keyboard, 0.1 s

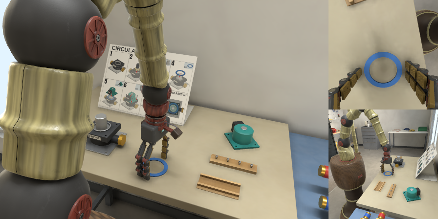R -10 607 694, 0 100 0, -56 0 -83, 106. Base. Camera 618, 2 49 87, 100 -4 0

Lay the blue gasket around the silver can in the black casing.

> x10
